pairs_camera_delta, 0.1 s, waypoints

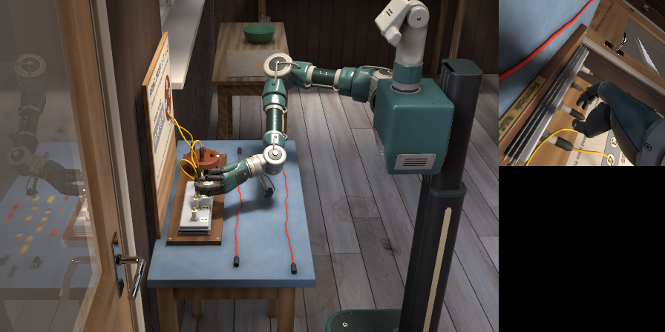R -139 50 1743, -95 2 30, -25 48 -84, 28, tips 15 25 124, 24 68 125, 6 68 125, -10 39 64, -21 39 59. Base. Camera 1001, 0 -87 -49

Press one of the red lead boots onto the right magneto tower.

position x=+24 y=-1 z=-1 rotation rx=-0.1 ry=+0.7 rz=+0.1 grip=+1 thumb thumb_x=+0 thumb_y=-1 thumb_z=+0 index index_x=+0 index_y=+0 index_z=+0 middle middle_x=+0 middle_y=+0 middle_z=+0 little little_x=+0 little_y=+0 little_z=-1 | base forward=+0 left=+0 turn_left=+0.0
